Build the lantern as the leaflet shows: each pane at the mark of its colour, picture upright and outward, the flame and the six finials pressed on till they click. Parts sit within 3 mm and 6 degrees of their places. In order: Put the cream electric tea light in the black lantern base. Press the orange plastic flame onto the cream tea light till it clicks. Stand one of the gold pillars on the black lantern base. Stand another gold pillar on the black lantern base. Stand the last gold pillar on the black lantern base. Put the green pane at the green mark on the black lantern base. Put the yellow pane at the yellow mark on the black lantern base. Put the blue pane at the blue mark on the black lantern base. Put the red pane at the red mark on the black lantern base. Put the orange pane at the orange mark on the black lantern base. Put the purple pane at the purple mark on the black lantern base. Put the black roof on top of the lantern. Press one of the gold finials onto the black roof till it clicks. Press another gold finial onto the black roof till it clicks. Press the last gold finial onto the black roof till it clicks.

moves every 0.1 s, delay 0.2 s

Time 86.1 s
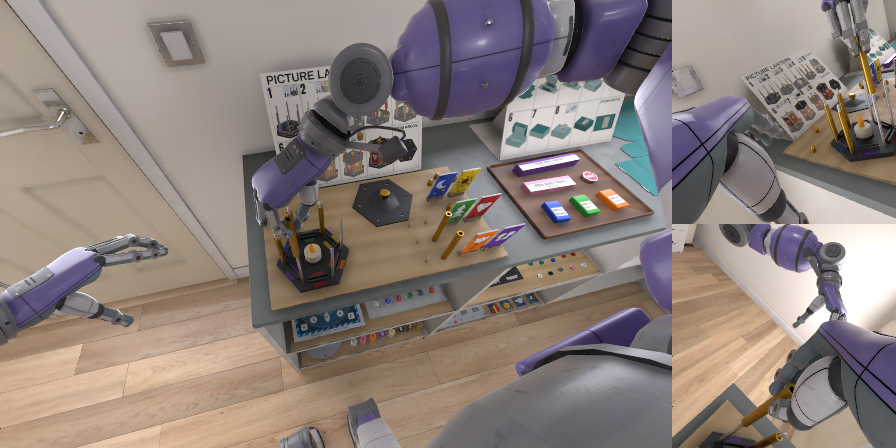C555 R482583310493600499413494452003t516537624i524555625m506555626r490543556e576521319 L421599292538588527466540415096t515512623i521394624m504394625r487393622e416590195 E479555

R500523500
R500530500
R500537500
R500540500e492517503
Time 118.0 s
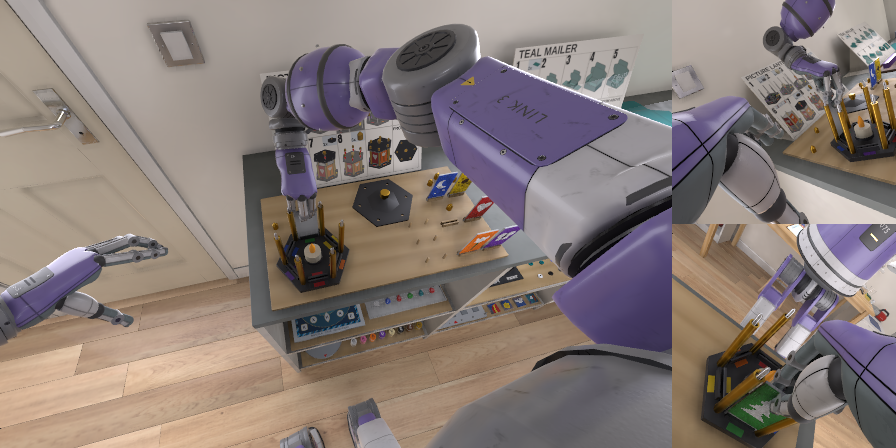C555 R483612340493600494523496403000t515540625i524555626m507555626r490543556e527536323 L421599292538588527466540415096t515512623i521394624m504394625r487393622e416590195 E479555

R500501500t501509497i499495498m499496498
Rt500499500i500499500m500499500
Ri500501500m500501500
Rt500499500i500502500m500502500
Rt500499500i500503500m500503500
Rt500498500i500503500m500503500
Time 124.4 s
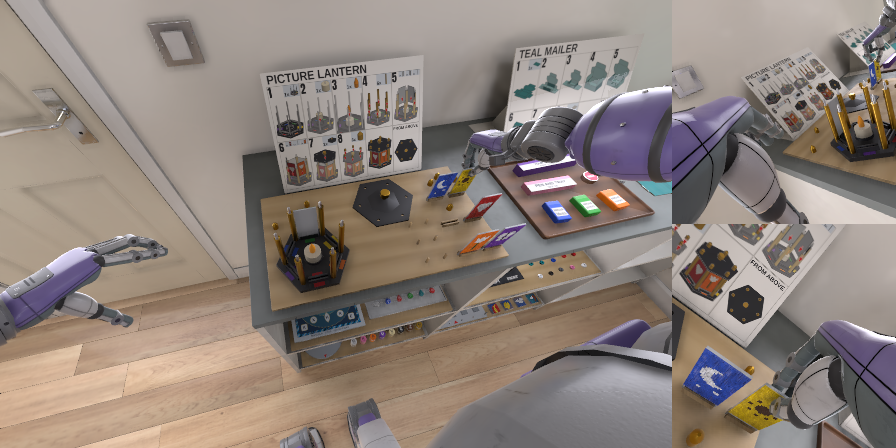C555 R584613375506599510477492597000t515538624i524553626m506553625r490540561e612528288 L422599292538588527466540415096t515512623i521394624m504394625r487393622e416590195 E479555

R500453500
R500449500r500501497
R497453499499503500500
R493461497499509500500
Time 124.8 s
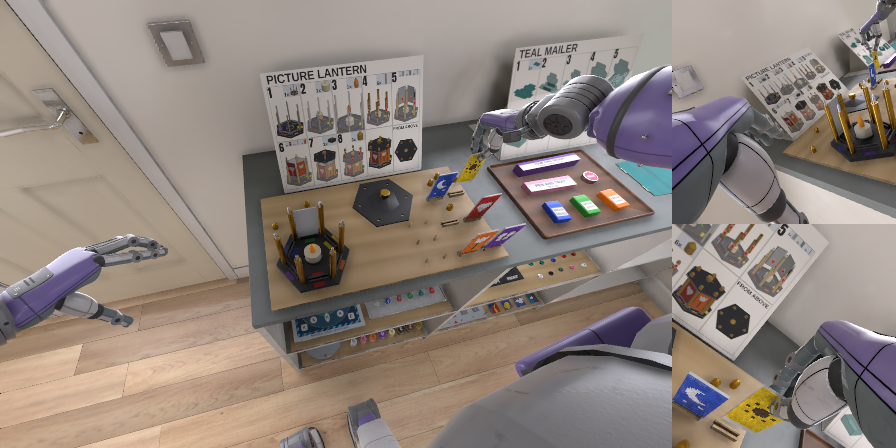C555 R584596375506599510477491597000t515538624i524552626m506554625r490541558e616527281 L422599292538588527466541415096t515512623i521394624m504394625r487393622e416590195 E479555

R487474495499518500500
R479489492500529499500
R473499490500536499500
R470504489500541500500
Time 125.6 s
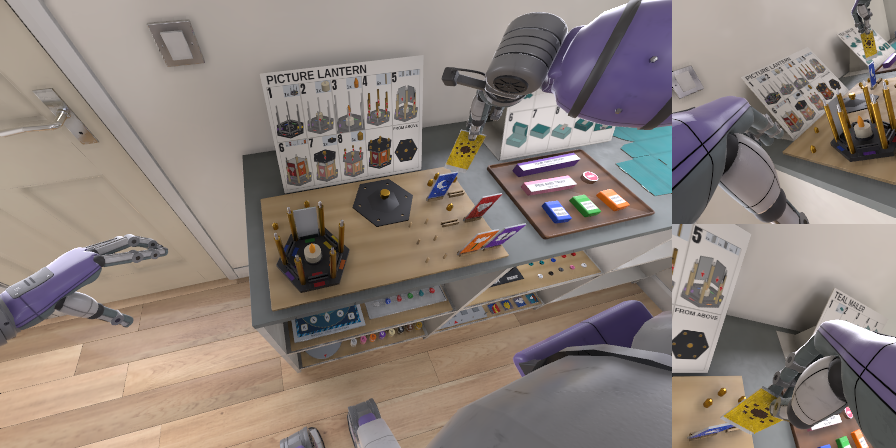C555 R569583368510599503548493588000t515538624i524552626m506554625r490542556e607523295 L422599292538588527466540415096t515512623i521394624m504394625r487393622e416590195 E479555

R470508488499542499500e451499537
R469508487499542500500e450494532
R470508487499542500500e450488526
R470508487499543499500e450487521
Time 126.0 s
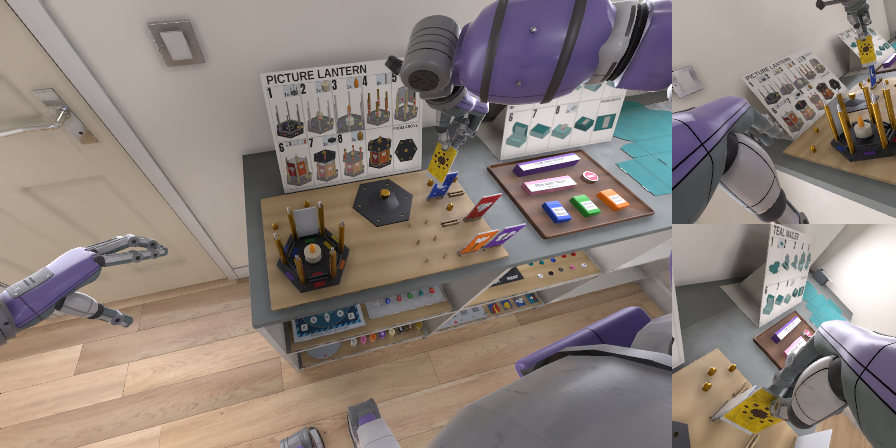C555 R556586363511599496591492541000t515538624i524552626m506554625r490542556e588521313 L422599292538588527466540415096t515512623i521394624m504394625r487393622e416590195 E479555

R471506488500542500500e457495515
R471507487499542500500e463501511
R471507487499542500500e470506508
R471508488500542500500e478511506
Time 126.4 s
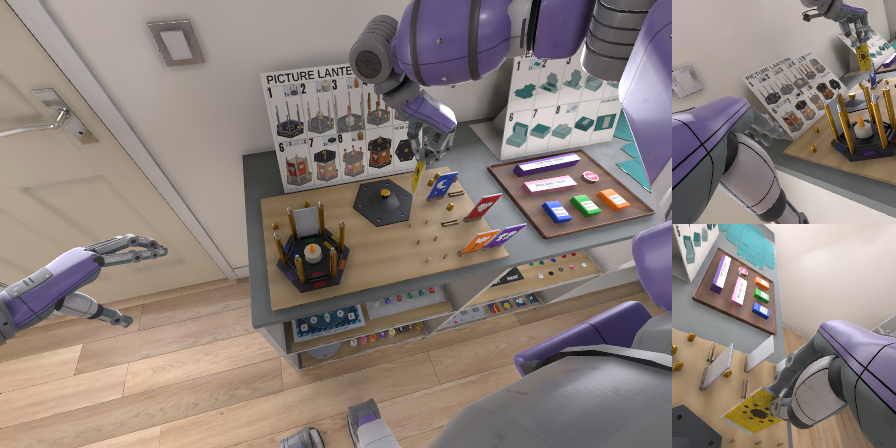C555 R541589356505599490595492471000t515538624i524552626m506554625r490542556e564518323 L422599292538588527466540415096t515512623i521394624m504394625r487393622e416590195 E479555

R471507488500542501500
R472507487500542501500
R472507487500542500500
R472508487500542501500
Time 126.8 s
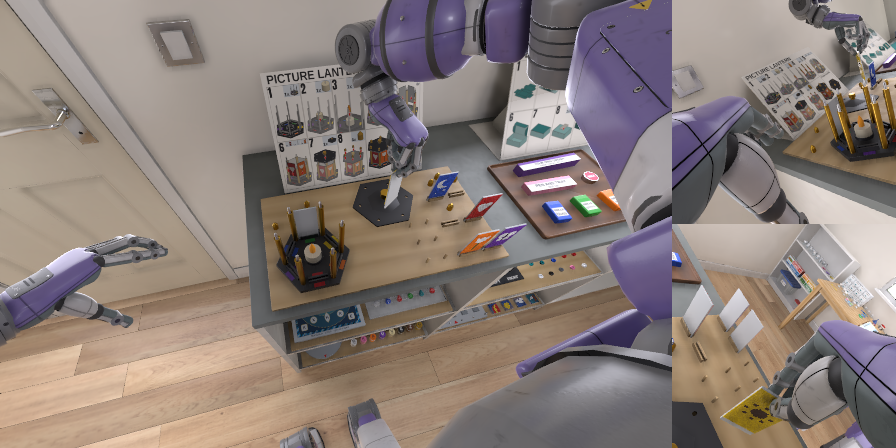C555 R530592351499599489565492424000t515538624i524552626m506554625r490542556e558521325 L422599292538588527466540415096t515512623i521394624m504394625r487393622e416590194 E479555

R471508486500543501500
R472507486500541501500
R471507487500542501500i497491496m500495498r500501500
R471507487500542501500
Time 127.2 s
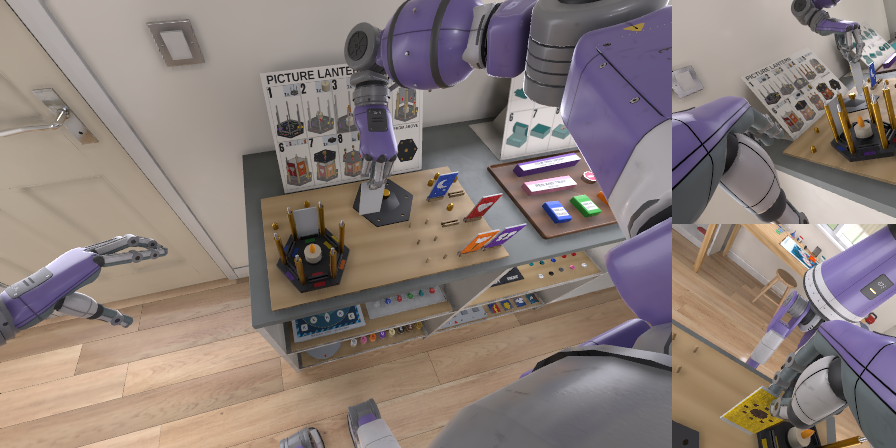C555 R515595344493599492499492400000t515538624i524552626m506554625r490542556e563526324 L422599292538588527466540415096t515512623i521394624m504394625r487393622e416590194 E479555

R473507487500540501500
R477505489500535502500
R483507492500526502500
R491513495501515501500
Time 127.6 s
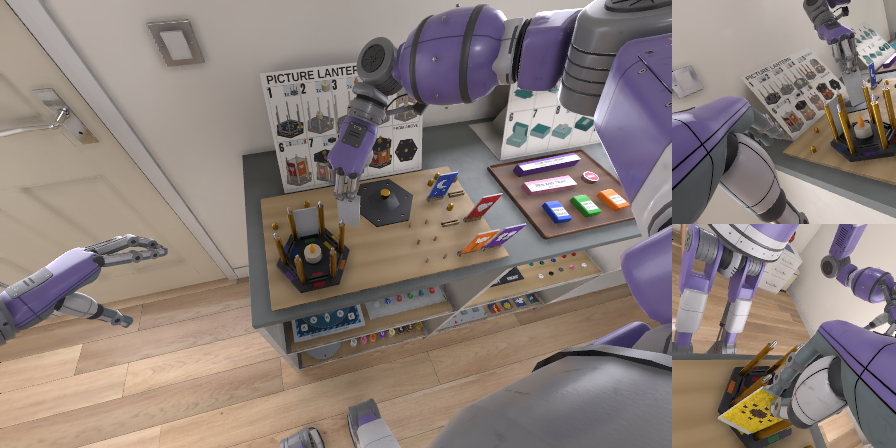C555 R503598339490599498443492418000t515538624i524552625m506554625r490543556e574526320 L422599292538588527466540415096t515512623i521394624m504394625r487393622e416590195 E479555

R496518498501507501500
R498516500
R500511500
hold
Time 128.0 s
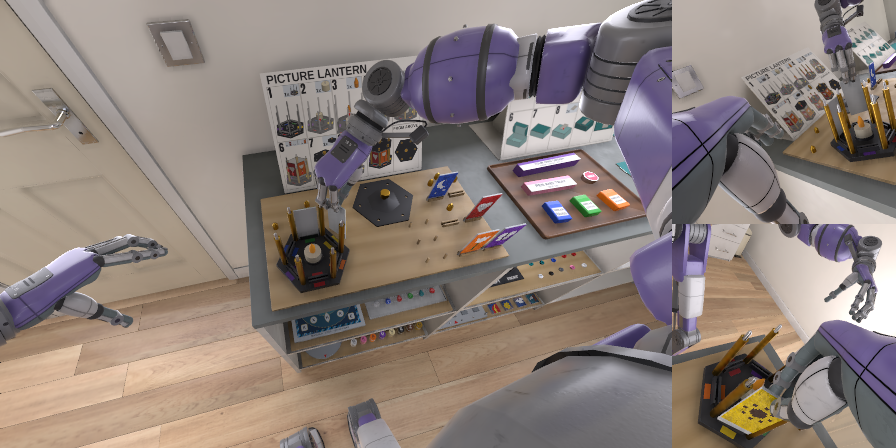C555 R499603337489599500428492431000t515538624i524552625m506554625r490543556e576528320 L422599292538588527466540415096t515512623i521394624m504394625r487393622e416590195 E479555

hold
hold
R500499501
R499498501
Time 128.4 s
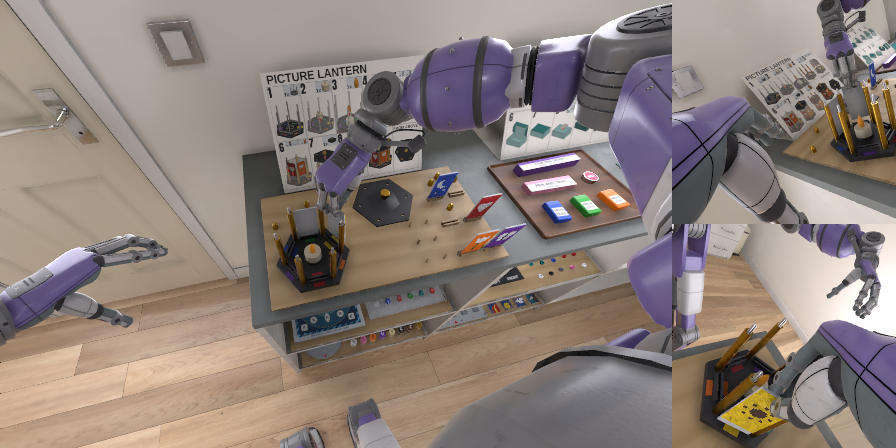C555 R499605337488599500428492431000t515538624i524552625m506554625r490543556e576530320 L422599292538588527466540415096t515512623i521394624m504394625r487393622e416590195 E479555

R498498499500501500500
R497499497500503501500
R496500496501504502500
R495501494502505502500
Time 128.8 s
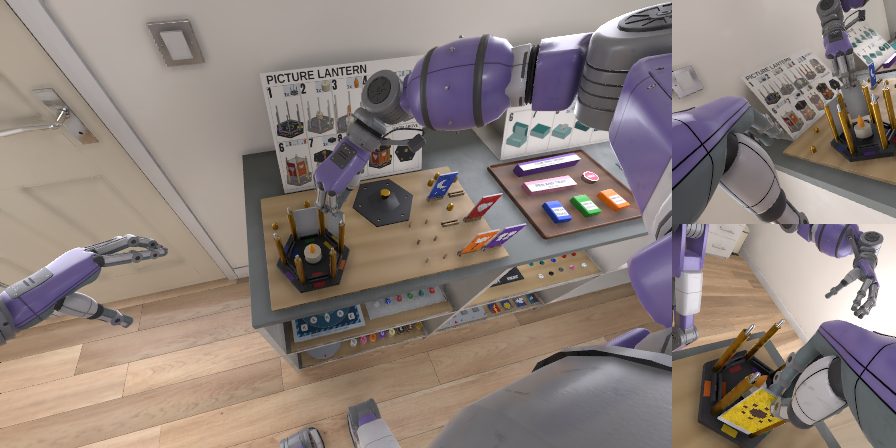C555 R498605337488599501427491433000t515538624i524552625m506554625r490543556e576529319 L422599292538588527466540415096t515512623i521394624m504394625r487393622e416590195 E479555

R496502496501504501500
R498503498500502501500
R499505499
R500506499
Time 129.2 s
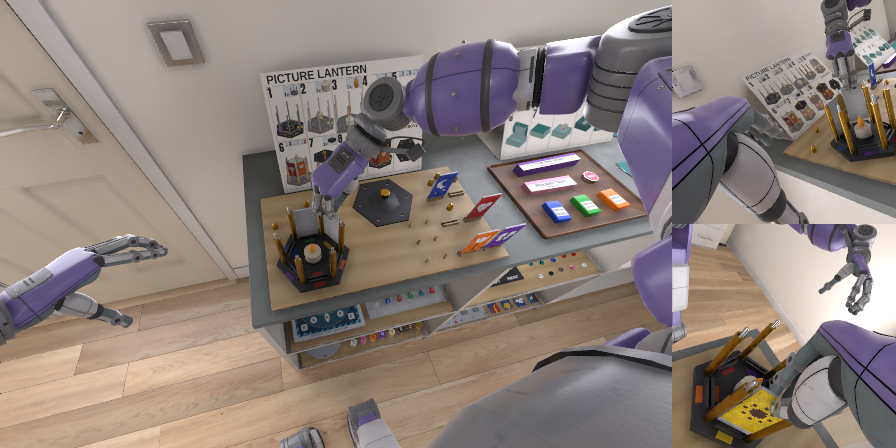C555 R497605335486599503423491436000t515538624i524552625m506554625r490543556e578529319 L422599292538588527466540415096t515512623i521394624m504394625r487393622e416590195 E479555

R500507500
R500507500
R500506500501500499500
R500505500502500498500
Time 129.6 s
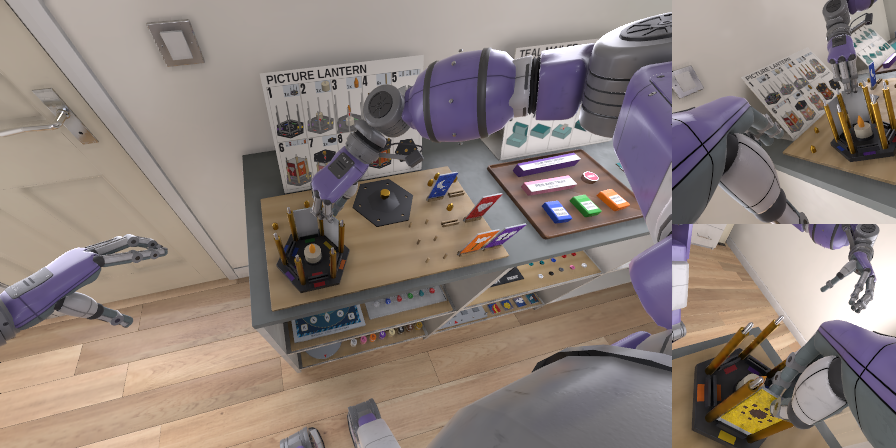C555 R497608335485599503423491437000t515538624i524552625m506554625r490543556e577531319 L422599292538588527466540415096t515512623i521394624m504394625r487393622e416590195 E479555

R499503500502500498500
R500501500
hold
hold
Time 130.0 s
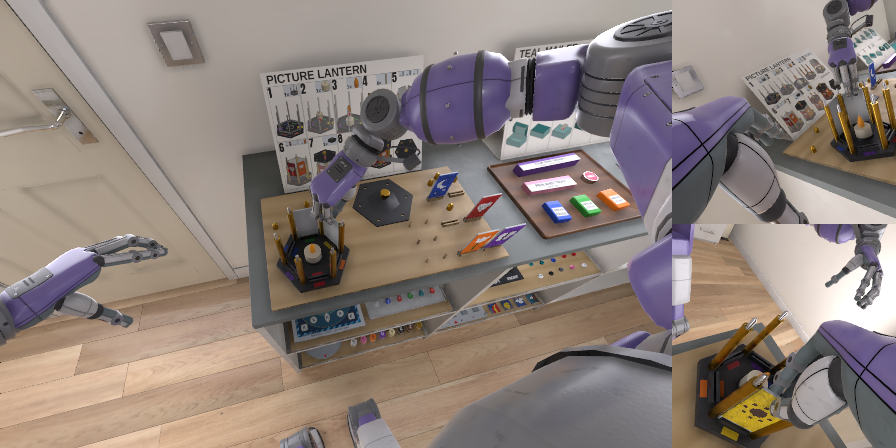C555 R496610335488599505423494436000t515538624i523552625m506554625r490543556e576531319 L422599292538588527466540415096t515512623i521394624m504394625r487393622e416590195 E479555

R500501500t502511496i499494498m499495498
Rt501504499i500498499m500498499
Rt500499500i500501500m500501500
Rt500499500
Rt500498500i500502500m500502500
Rt500498500i500502500m500503500
Rt500494500i500507500m500506500r500499502
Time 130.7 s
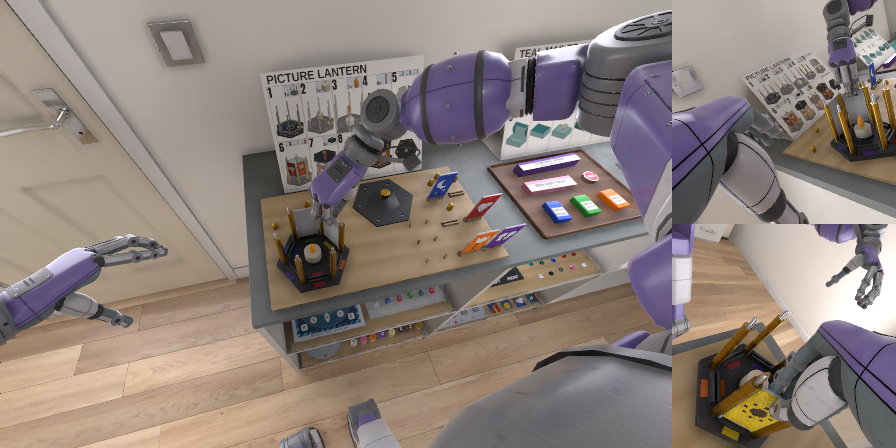C555 R497610335488599505423494436003t514536624i524554626m506555625r490543556e576531319 L422599292538588527466540415096t515512623i521394624m504394625r487393622e416590195 E479555

Rt500492500i500511500m500509500r500499505
Rt500494500r500497506
Rr500498506
Rt501499500r500499505
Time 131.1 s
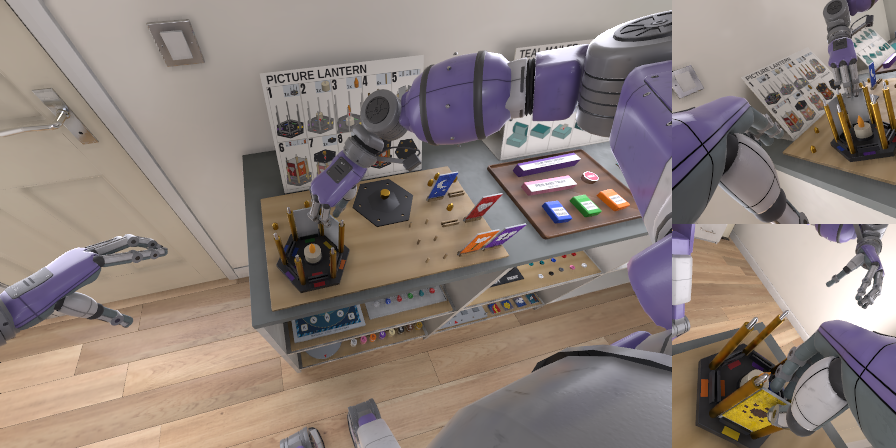C555 R497610335488599505423494436020t514529624i524564625m506564625r490541560e576531319 L422599292538588527466540415096t515512623i521394624m504394625r487393622e416590195 E479555

hold
R500499500r500500502
R500493500
R500485500
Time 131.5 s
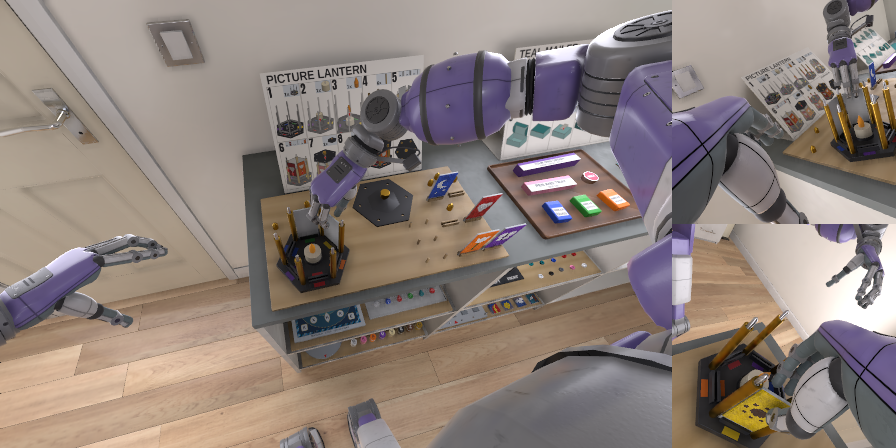C555 R497610335488599505423494436022t515528624i524565626m506565625r490540565e576531319 L422599292538588527466540415096t515512623i521394624m504394625r487393622e416590195 E479555

R500472500e504483498
R499463500500498500500e504479498
R495466501501490501500
R492478503501480502500
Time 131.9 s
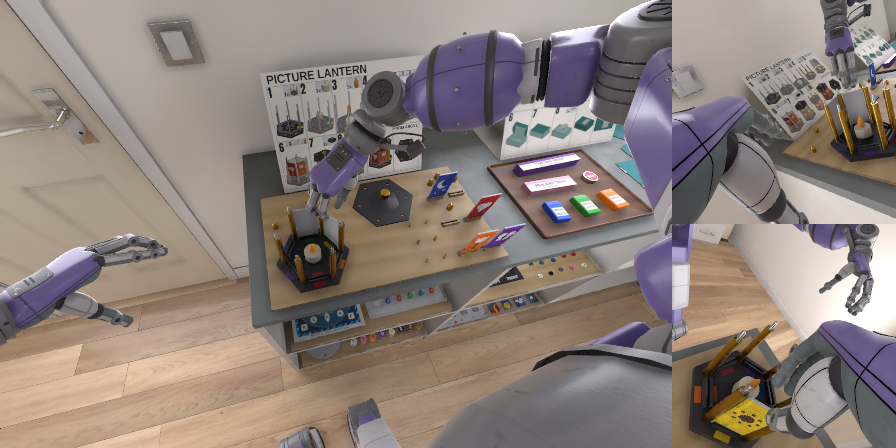C555 R496599335487599506424494435022t515528624i524565626m506565625r490540566e578525319 L421599292538588527466541415096t515512623i521394624m504394625r487393622e416590195 E479555

R488489506502471503500
R485499507502464504500
R483504507501460505500
R483505507501460505500
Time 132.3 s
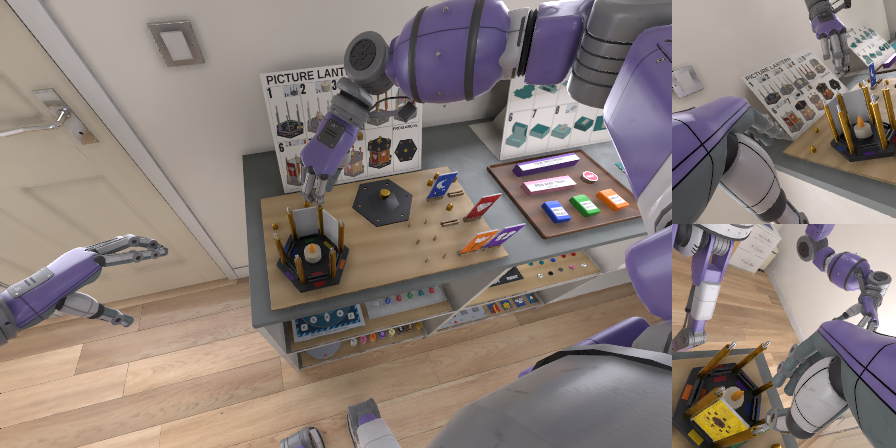C555 R491593337481598502456493410022t515528624i524565626m506565625r490540566e566525323 L422599292538588527466540415096t515512623i521394624m504394625r487393622e416590195 E479555

R484507506500463504500
R486510506500467503500
R490519504500477502500
R494528503500487501500
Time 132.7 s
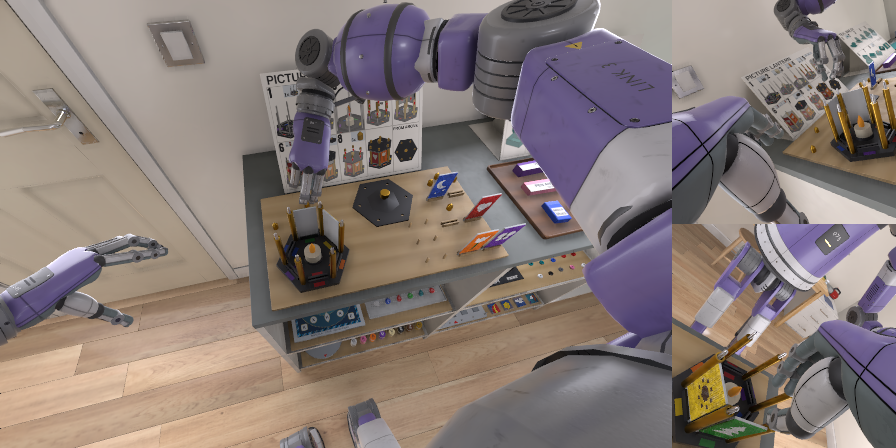C555 R484596339476597489512491401022t515528624i524565626m506565625r490540566e543531326 L422599292538588527466540415096t515512623i521394624m504394625r487393622e416590195 E479555

R498530501501495500500
R500527500501499500500
R501522501
R500515501
